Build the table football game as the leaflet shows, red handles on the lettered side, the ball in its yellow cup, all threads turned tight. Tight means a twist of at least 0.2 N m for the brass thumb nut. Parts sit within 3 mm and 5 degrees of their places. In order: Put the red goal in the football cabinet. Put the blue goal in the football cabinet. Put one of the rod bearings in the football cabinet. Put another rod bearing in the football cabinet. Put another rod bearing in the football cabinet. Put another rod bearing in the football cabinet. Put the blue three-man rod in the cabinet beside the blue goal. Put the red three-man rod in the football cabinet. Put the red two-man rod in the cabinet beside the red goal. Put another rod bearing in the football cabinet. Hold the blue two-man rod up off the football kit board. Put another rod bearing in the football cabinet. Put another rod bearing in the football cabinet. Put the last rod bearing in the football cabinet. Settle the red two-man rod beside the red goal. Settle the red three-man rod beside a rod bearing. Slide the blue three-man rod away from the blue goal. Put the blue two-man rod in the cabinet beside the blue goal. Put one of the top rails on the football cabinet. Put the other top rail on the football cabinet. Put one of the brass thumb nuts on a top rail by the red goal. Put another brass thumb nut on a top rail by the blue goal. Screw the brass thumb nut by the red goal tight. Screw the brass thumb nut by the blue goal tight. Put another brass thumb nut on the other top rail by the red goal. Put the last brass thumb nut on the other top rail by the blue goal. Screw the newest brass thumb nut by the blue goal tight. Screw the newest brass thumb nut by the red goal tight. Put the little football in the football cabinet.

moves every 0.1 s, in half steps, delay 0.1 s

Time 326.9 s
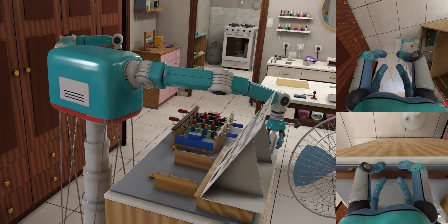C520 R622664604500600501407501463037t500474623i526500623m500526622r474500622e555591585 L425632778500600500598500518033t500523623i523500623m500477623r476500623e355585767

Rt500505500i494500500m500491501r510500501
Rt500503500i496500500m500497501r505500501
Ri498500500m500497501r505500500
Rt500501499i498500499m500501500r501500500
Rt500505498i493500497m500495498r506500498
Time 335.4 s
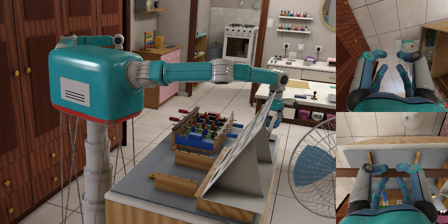C520 R618641611500600500406500465026t500480622i520500622m500520622r481500622e553578582 L426632778500600500598500518033t500523623i523500623m500477623r476500623e355585767

R423474528502528499500
R408484534501532502500
R405492537501534502500
R403498538501534502500
R403500538501534502500
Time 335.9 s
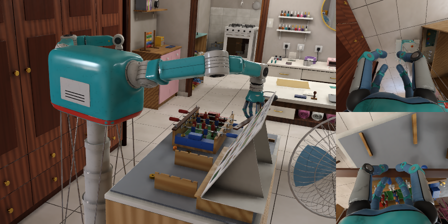C520 R597637619501600500400501491026t500480622i520500622m500520622r481500622e546569571 L426632778500600500598500518033t500523623i523500623m500477623r476500623e355585767

R402502536501534502500
R406502535501532502500
R423504531
R446506521501502502500
R468506511501484502500
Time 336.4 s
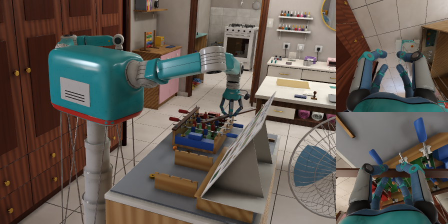C520 R573638628501600500401501514026t500480622i520500622m500520622r481500622e541564566 L426632778500600500598500518033t500523623i523500623m500477623r476500623e355585767

R484506505501470502500
R493506500500464500500
R496506501500464500500
R497506500500464500500
R499506498500466500500
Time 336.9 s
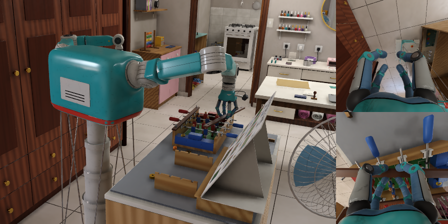C520 R570641630500600500401500486026t500480622i520500622m500520622r481500622e541564566 L426632778500600500598500518033t500523623i523500623m500477623r476500623e355585767

R499506498500466500500
R500506500500470500500
R500502500500482500500
hold
Ri484499492r518499491
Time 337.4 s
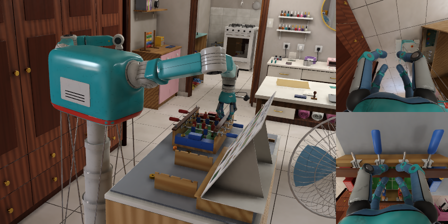C520 R570643630500600500407500463026t500480622i520500622m500520622r481500622e542565567 L426632778500600500598500518033t500523623i523500623m500477623r476500623e355585767

hold
R499498498
R500506497500498500500
R502512499
R502514499
R499512498
R499506498
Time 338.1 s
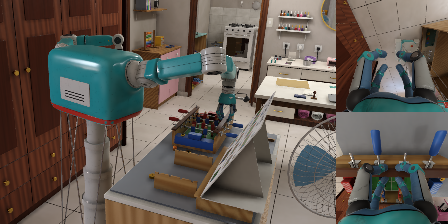C520 R570645630500600500408500462026t500480622i520500622m500520622r481500622e543566567 L426632778500600500598500518033t500523623i523500623m500477623r476500623e355585767

hold
hold
R499510498500498500500i484499492r518499490
R500520500500498503500i484499492r518499490
R502520499i484499492r518499490
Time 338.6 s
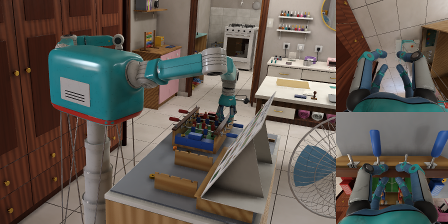C520 R570647630500600500408500461026t500480622i520500622m500520622r481500622e543566568 L426632778500600500598500518033t500523623i523500623m500477623r476500623e355585767

R500514500i484499492r517499491
R497506500i484499492r517499491
Ri484499492r517499491
Ri484499492r517499491
Ri484499492r518499491
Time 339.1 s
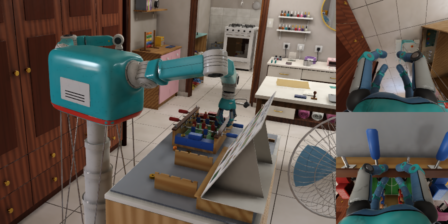C520 R570651630498600500408499461026t500480622i520500622m500520622r481500622e544568569 L426632778500600500598500518033t500523623i523500623m500477623r476500623e355585767

Rt500508497i488499495m500488495r514499494
Rt500503499i496500498m500496498r505500498
Rt500499500i501500500m500501500r499500500
Rt500498500i502500500m500502500r498500500
Rt500497500i503500500m500503500r497500500
Rt500496500i504500500m500504500r496500500
Rt500493500i507500500m500507500r492500500
hold
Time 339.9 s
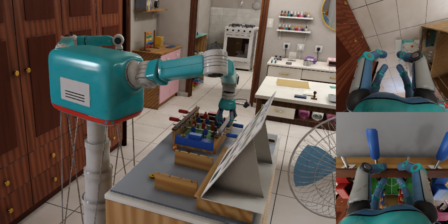C520 R570651630498600500408498461035t500475622i524500622m500524622r476500623e544568569 L426632778500600500598500518033t500523623i523500623m500477623r476500623e355585767

hold
Rt500499501i502500501m500502501
R499496498
R499482498
R500466500
R500458500
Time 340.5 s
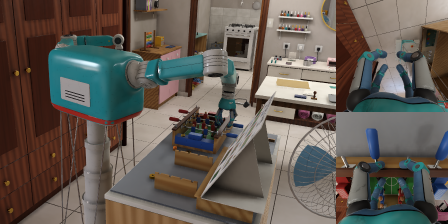C520 R570649630498600500408498461045t500470623i530500623m500529623r470500623e544567568 L426632778500600500598500518033t500523623i523500623m500477623r476500623e355585767

R499454498
R499442498500502497500
R499436498
R497448500
R500470500499498498500
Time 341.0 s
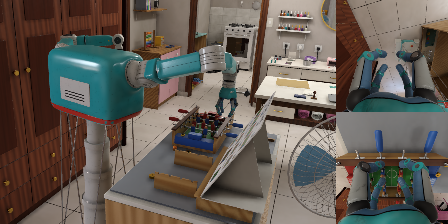C520 R570636630500600500408500462045t500471623i530500623m500529623r470500623e541564566 L426632778500600500598500518033t500523623i523500623m500477623r476500623e355585767

R500486500
hold
R499496498
hold
B502500500
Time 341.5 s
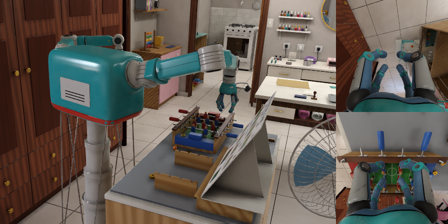C520 R570632630501600500408500461045t500471623i530500623m500529623r470500623e540563565 L426632778500600500598500518033t500523623i523500623m500477623r476500623e355585767

B511500500
B524500499
B535500499
B539500498
B532500498
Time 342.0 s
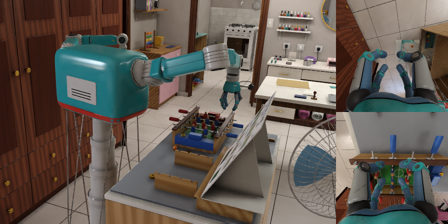C520 R577632639500600500408500461045t500471623i530500623m500529623r470500623e546563573 L433632788500600500598500518033t500523623i523500623m500477623r476500623e360585774

B518500499
hold
hold
hold
hold
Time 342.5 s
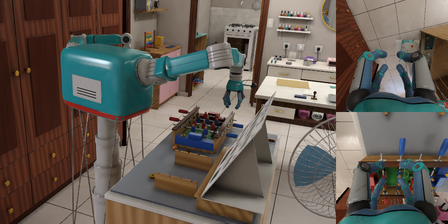C520 R580632643501600500408500462045t500471623i530500623m500529623r470500623e550563579 L437632793500600500599500517033t500523623i523500623m500477623r476500623e366585782

hold
hold
hold
hold
B500500500
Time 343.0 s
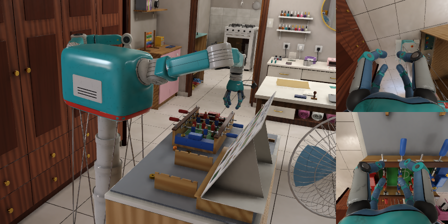C520 R581632644500600500408500462045t500471623i530500623m500529623r470500623e550563580 L437632793500600500599500517033t500523623i523500623m500477623r476500623e366585782

B496500494
B488500482
B479501465
R496496491 L497494492 B470501449
R497496492 B463500438
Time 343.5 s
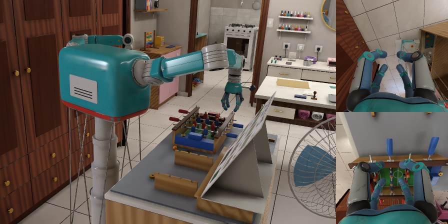C520 R575632631500600499406500467045t500471623i530500623m500529623r470500623e544563571 L440632788500600499599500512033t500523623i523500623m500477623r476500623e367585781

L500496497 B457499427
R499498498 L503498500 B454499416
B453499410
R498498497 B454498408
B457497408
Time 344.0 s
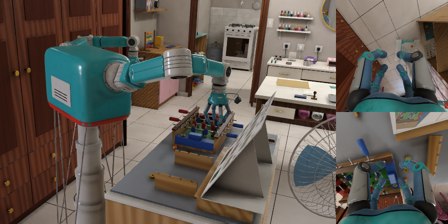C520 R550632584500600500401500487045t500471623i530500623m500529623r470500623e508563534 L450632766500600500600500491033t500523623i523500623m500477623r476500623e378585774

B464495414
R501498502 B472494424
B481494436
B490493453
R504498502
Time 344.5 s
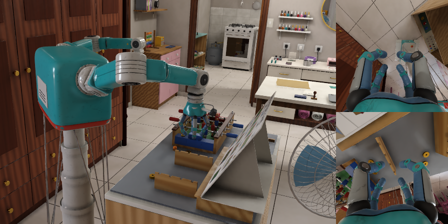C520 R524632550500600500400500505045t500471623i530500623m500529623r470500623e472563507 L460632747500600500596500473033t500523623i523500623m500477623r476500623e389585768

R504498505 L500500503
R502498506 L498500504
hold
L493494498
hold
